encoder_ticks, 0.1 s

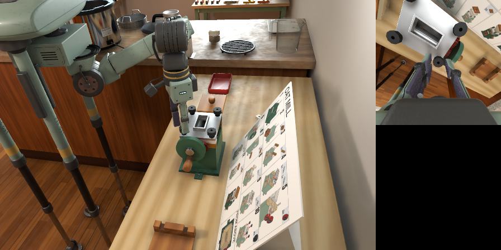R joints -16 111 72 95 -113 -105 -109, 619 -282 175, 0 0 -100, 41 -91 0, 31. Torso joints 619. Base. Camera 750 -908 645, -15 79 -60, 99 12 -9
1867,3307,2868,3123,765,855,803,31,619,0,0,2048

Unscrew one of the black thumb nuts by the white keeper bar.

1877,3277,2843,3123,790,827,1121,31,618,0,0,2048
